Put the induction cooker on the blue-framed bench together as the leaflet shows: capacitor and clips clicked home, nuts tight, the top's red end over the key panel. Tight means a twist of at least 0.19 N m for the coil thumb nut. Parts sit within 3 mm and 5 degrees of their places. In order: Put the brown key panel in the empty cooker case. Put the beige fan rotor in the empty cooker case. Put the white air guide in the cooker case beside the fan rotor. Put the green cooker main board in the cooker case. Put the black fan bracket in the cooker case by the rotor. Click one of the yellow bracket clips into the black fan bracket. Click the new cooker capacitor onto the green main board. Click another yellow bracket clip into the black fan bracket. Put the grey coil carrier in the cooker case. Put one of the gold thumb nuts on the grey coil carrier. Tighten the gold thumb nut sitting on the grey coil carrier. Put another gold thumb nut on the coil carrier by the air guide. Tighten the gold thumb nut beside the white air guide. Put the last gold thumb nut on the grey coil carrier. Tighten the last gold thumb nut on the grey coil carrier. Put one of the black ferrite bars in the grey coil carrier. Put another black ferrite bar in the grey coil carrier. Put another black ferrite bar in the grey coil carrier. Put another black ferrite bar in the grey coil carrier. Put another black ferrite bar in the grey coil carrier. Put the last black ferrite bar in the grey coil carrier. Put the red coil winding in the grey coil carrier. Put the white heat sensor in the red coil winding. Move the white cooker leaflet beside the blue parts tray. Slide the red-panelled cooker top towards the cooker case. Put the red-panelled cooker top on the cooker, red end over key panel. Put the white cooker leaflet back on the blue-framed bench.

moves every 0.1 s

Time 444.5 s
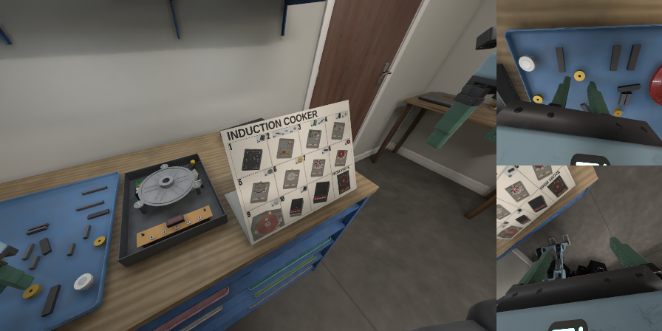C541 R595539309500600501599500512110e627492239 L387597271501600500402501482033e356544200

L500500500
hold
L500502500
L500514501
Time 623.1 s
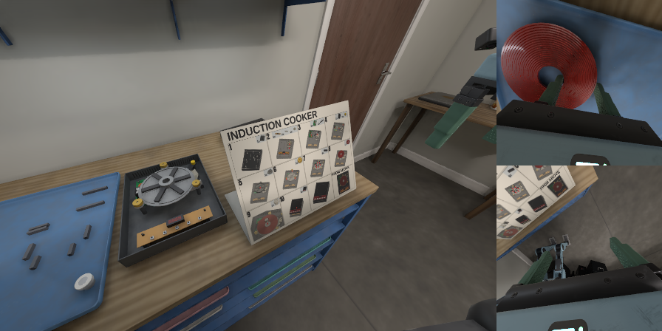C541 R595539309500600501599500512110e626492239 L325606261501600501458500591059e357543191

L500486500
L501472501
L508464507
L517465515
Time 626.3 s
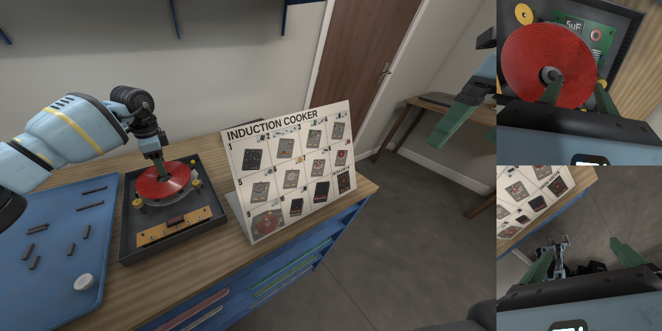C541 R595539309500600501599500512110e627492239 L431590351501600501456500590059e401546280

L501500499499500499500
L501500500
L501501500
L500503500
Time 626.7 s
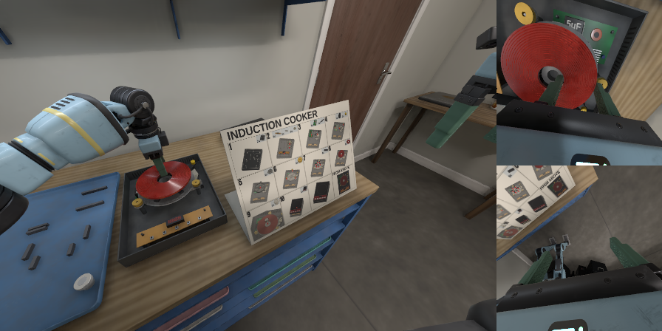C541 R595539309500600501599500512110e626492239 L431591351502600500456501590059e402546280

L500505500
L500505500
L500504500499501500500
L500504499
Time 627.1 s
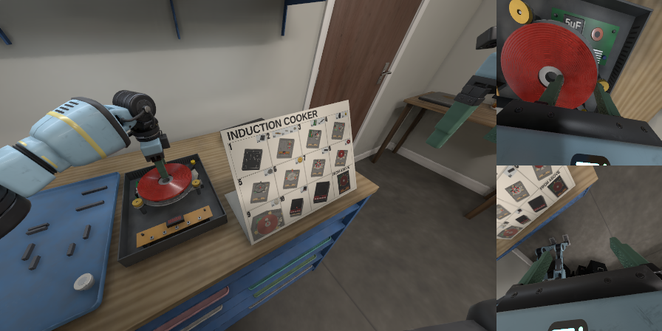C541 R595539309500600501599500512110e627492239 L431593351502600500456501590059e402547280

L500505499
L500499500
hold
hold
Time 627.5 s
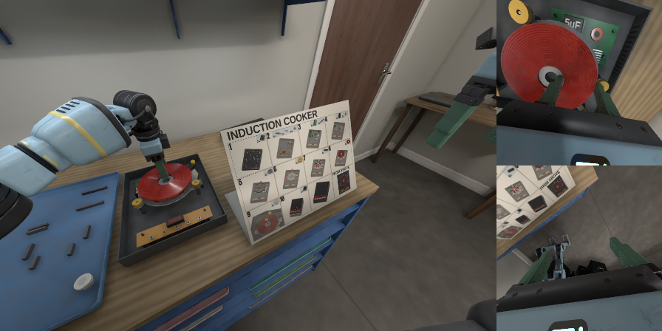C541 R595539309500600501599500512110e626492239 L431593352502600500456501590059e402547280

L500499499
hold
hold
L500500500500500500510
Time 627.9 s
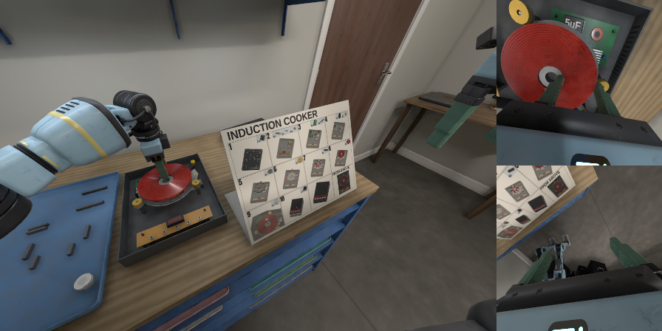C541 R595539309500600501599500512110e626492239 L431593351502600500456501590059e402547280

L500500500500500500508
hold
hold
L500499499
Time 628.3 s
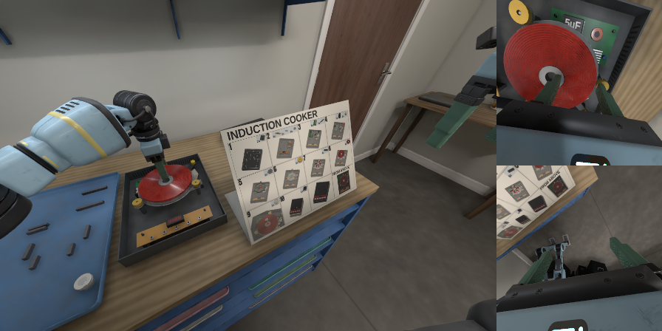C541 R595539309500600501599500512110e626492239 L431593351502600500456501590067e402547280

L499487495
L497475489500501499500
L494480474501505497500
L490493458501509496472
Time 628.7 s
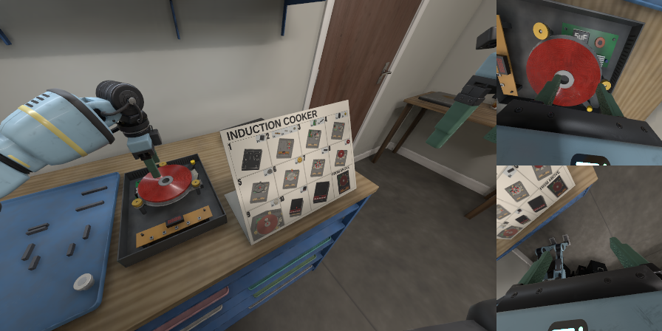C541 R595539309500600501599500512110e626492239 L429586343504600501461501592067e395545277

L487501449501511495500
L488503446501511494500
L488504445501511494500
L488504445500512494500
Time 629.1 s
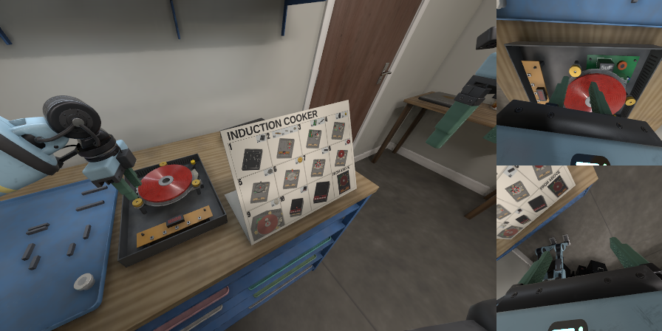C541 R595539309500600501599500512110e626492239 L423587320512599502477501597039e376549260

L488504445500512494500
L488504445501511494500
L488504444501511494500
L488503444500512494500
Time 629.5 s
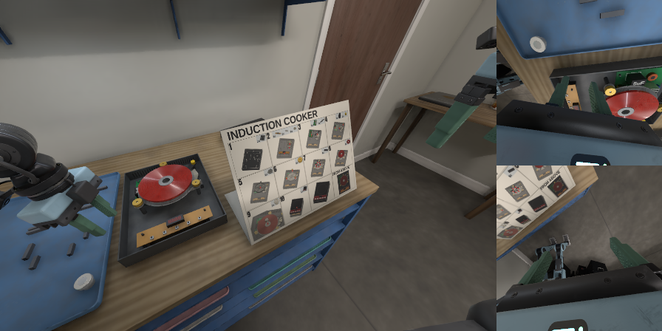C541 R595539309500600501599500512110e627492239 L418589296520598501494500600039e362551238

L487504445500512495500
L488505447501511495500
L491511460500508496500
L495518477500505497500
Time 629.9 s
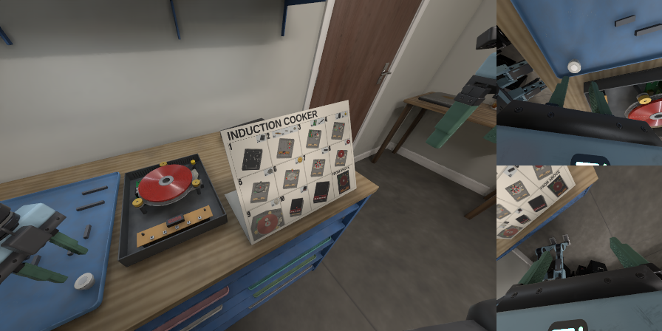C541 R595539309500600501599500512110e627492239 L413592277526597499508499600039e356548216

L498516490
hold
hold
hold
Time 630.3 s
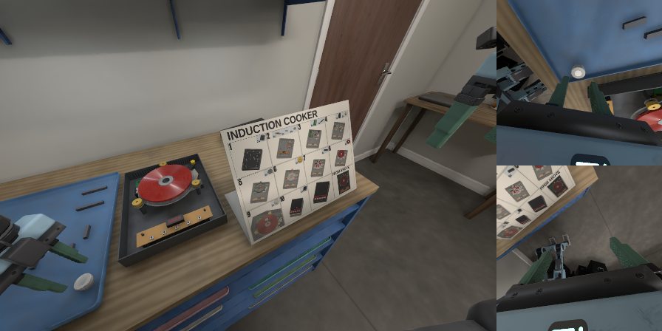C541 R595539309500600501599500512110e626492239 L413595275527596499509499600039e356548212

L500512498
L501522497
L500522497499499501500
L500516499
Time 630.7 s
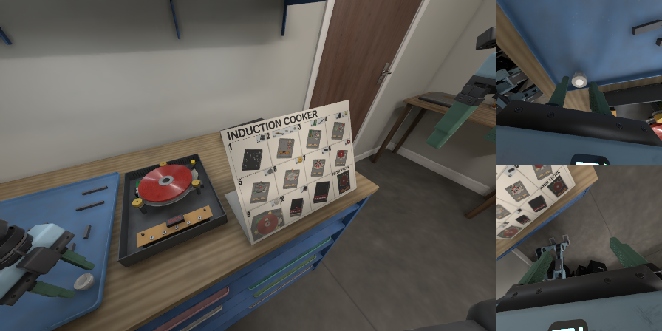C541 R595539309500600501599500512110e627492239 L413603275526597498508500600039e356549211

L500509500500500500500
hold
hold
L500500500500500500461
hold
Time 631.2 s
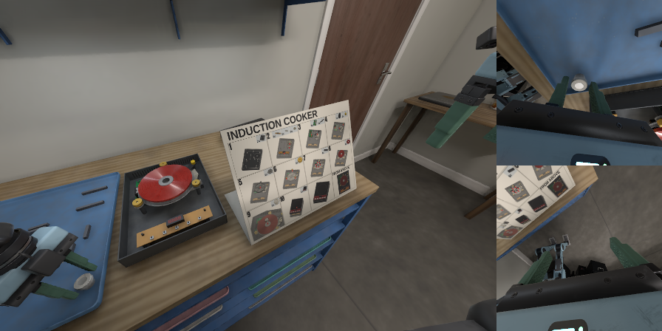C541 R595539309500600501599500512110e626492239 L413604275526596498508499600038e356549211

hold
hold
hold
hold
L500486500
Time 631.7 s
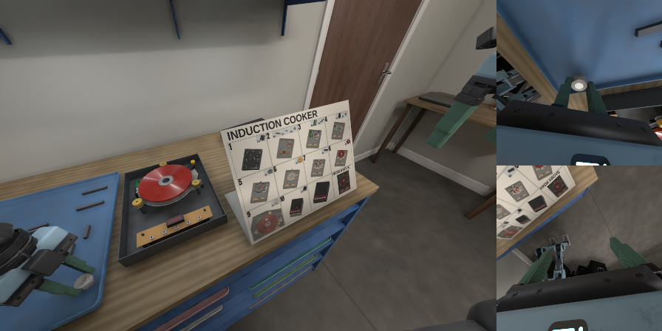C541 R595539309500600501599500512110e626492239 L413604275526596498508500600028e356549211

L501470501
L502460506
L505459514e501495520
L511473531
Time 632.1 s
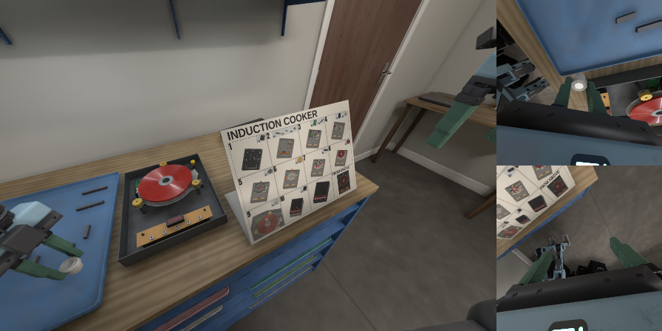C541 R595539309500600501599500512110e626492239 L415587279526597499508499600028e356547216

L516489546499500499500
L518500552
L518501553
L518501552
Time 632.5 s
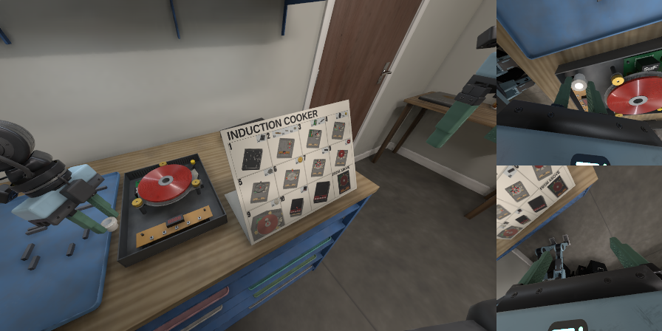C541 R595539309500600501599500512110e626492239 L422586301527596497508501600028e363551239

L519500552
L518501553501499500500e528499545
L518501553
L517501552
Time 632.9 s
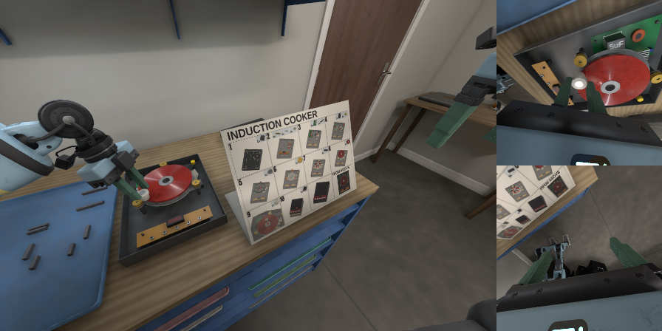C541 R595539309500600501599500512110e626492239 L431586323528596497508501600028e375551259

L517502549
L514501541
L510501531
L505501518
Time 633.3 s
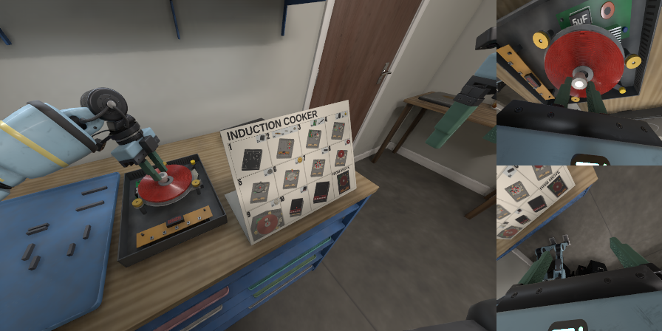C541 R595539309500600501599500512110e626492239 L436586339528596498508500600028e388550272

hold
L499500501500500500500
hold
hold
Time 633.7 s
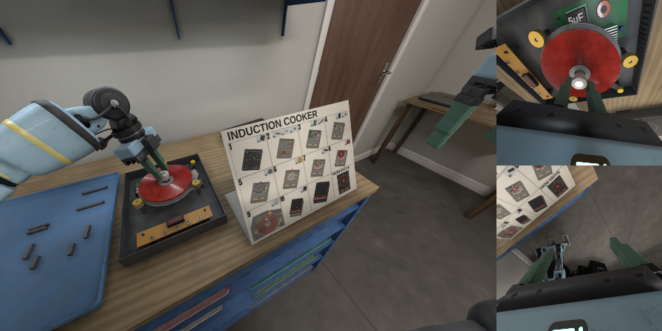C541 R595539309500600501599500512110e626492239 L436586340527596498508500600028e390550273

hold
L500501500
L500502500
L500504500
L500505499
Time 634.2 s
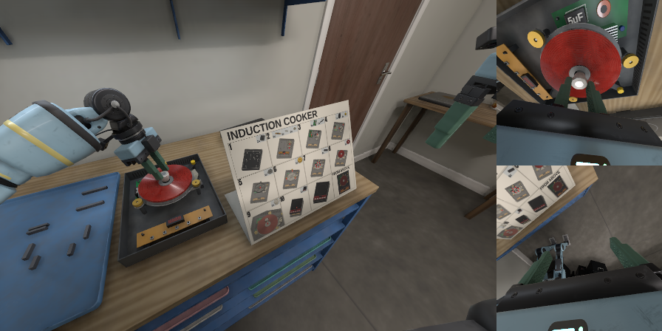C541 R595539309500600501599500512110e626492239 L436587340527596498508500600028e390550273

L500506499
L500506500
L500506500
L500505500
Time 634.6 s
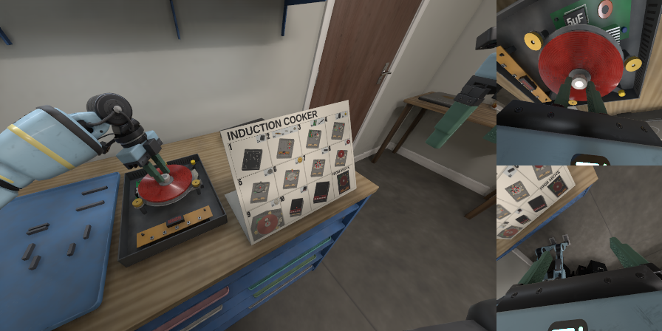C541 R595539309500600501599500512110e626492239 L436590340527596498508500600028e390552272

L500505500
L500506500
L500506500
L500506500
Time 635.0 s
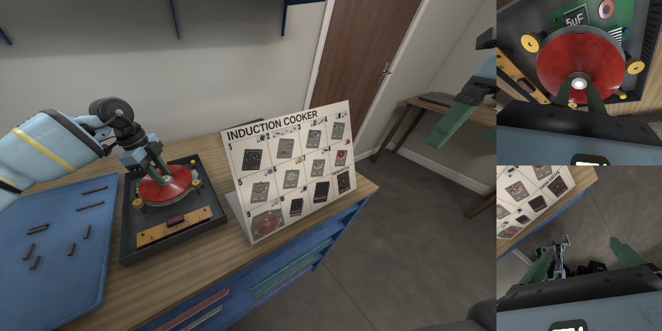C541 R595539309500600501599500512110e626492239 L436591340528596498508500600028e389553272

L500500500
hold
hold
hold
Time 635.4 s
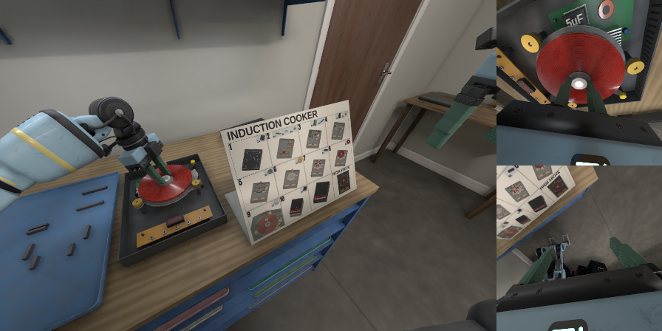C541 R595539309500600501599500512110e626492239 L436591340527596498508500600028e389553272

hold
hold
L500501500500500501500
hold
L499502500
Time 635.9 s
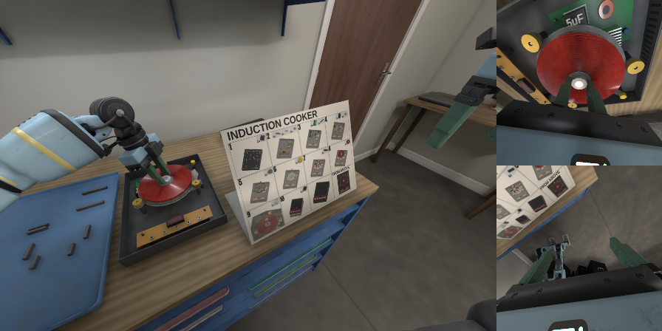C541 R595539309500600501599500512110e626492239 L436591340527596498508500600028e390552272

L499503499
hold
hold
L500503499
L500502500
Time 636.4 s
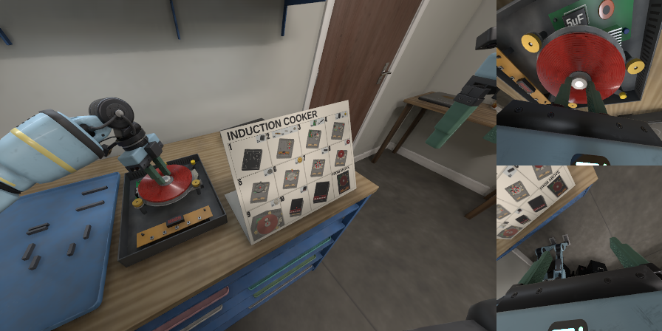C541 R595539309500600501599500512110e626492239 L436591340527596498507500600028e389553272

hold
L500503501
hold
L499503501
hold
L499502500
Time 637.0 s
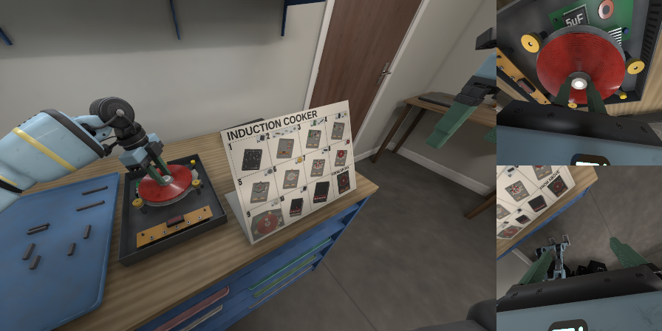C541 R595539309500600501599500512110e626492239 L436591340527596498508500600028e390552273

hold
hold
L500499500
L500496500
L500496500
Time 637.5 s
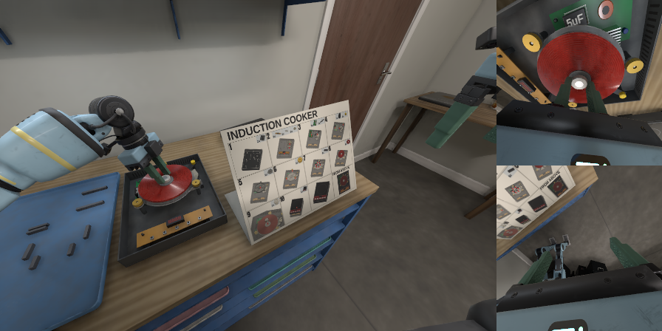C541 R595539309500600501599500512110e626492239 L436590340527596498508500600028e390552272

hold
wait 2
L499500500500499500500
L499501499
L500503499
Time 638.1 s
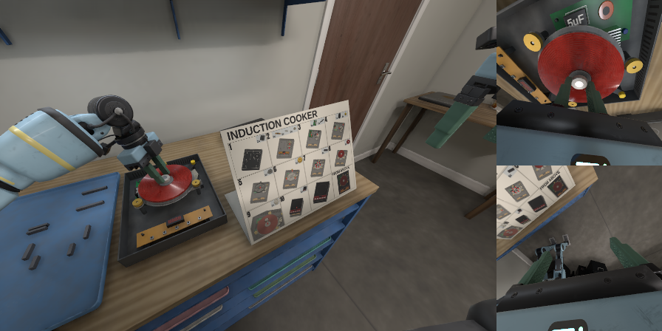C541 R595539309500600501599500512110e626492239 L436590340527596498507500600028e389552272

L500506500
L500506500
L500500500
hold
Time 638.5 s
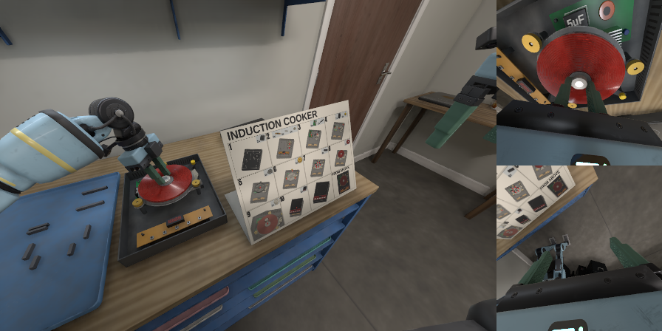C541 R595539309500600501599500512110e626492239 L436591340527596498507500600028e389553272

hold
hold
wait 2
L500500500500500500510
L500500500500500500508
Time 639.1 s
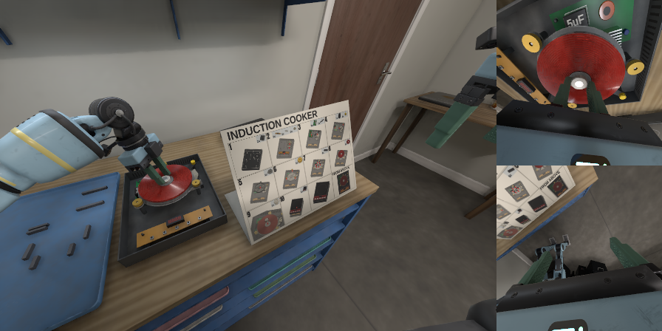C541 R595539309500600501599500512110e626492239 L436591340527596498507500600037e389552272

hold
hold
hold
L499490499
L499474499
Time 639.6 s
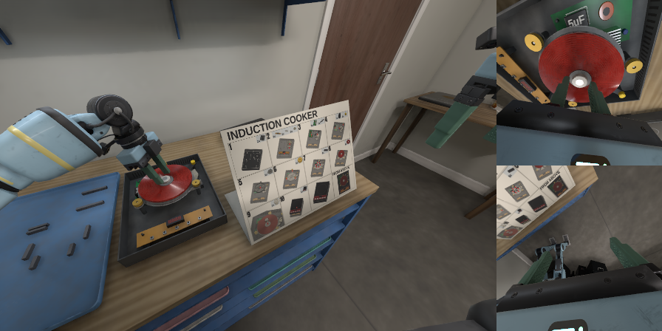C541 R595539309500600501599500512110e627492239 L436588340527596498507500600036e389552272

L497466496499496498500
L494469491499491496524
L489476487498486494500
L487479485498484492500
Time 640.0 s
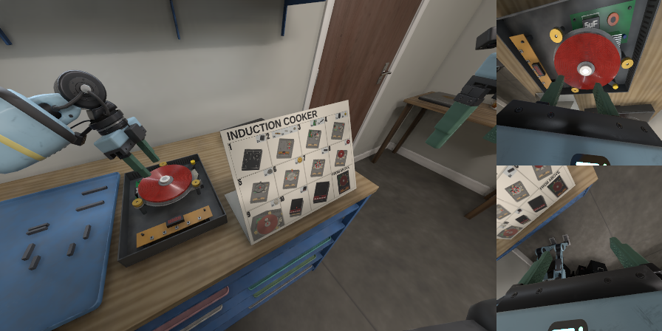C541 R595539309500600501599500512110e626492239 L433576335533594501491502600060e385548269

L486482484498484492500
L486482484497483492500
L487482484497483492500
L486482484498483492500
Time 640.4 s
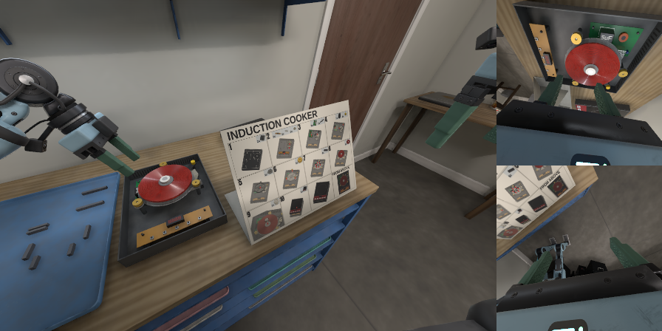C541 R595539309500600501599500512110e626492239 L427568328543590507467508594060e376547260

L486482484498483492500
L486482484497483492500
L486481484497484492500
L485481484498484492500
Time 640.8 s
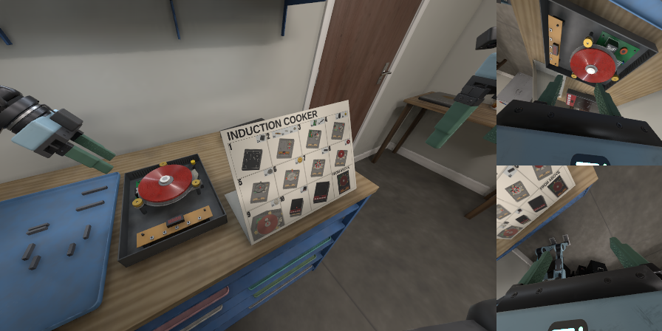C541 R595539309500600501599500512110e626492239 L420560321551585515446517583060e368547249

L485482485498483492500
L485482485498483492500
L485481485498483492500
L485481484497483492500
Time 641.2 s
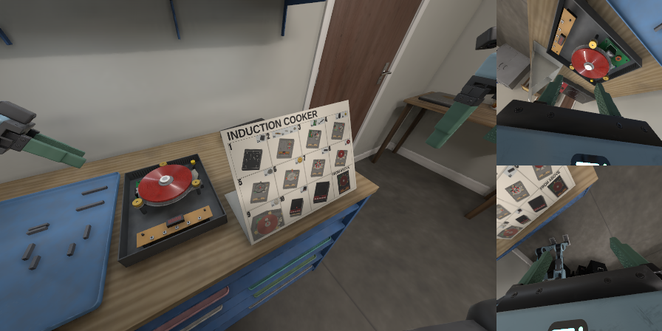C541 R595539309500600501599500512110e627492239 L414552315555579527429527566060e362546237

L485482484497483492500
L485482485498484492500
L484482485498484492500
L484481485498483492500
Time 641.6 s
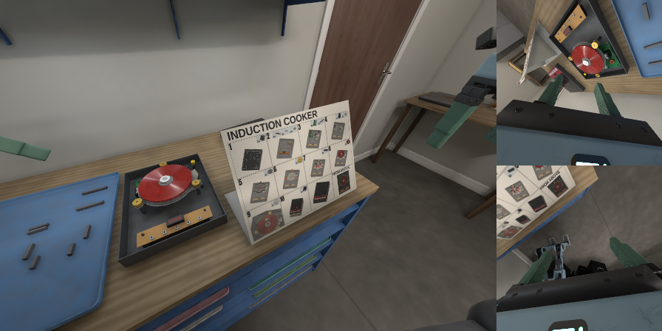C541 R595539309500600501599500512110e627492239 L407544308556574538419538545060e358544225

L484481484498483492500
L485482485498484493500
L486485487498486494500
L489488489498489494500
